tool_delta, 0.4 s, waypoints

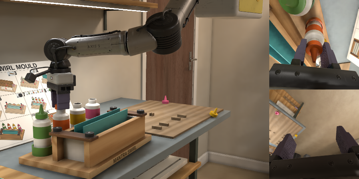R 505 -148 2070, 0 100 0, 92 0 39, 94. L -234 231 1113, 0 100 0, -54 0 84, 35. Base. Camera 388, 0 16 99, 100 0 0

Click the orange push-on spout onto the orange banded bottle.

L499500506500500500491 B500500500
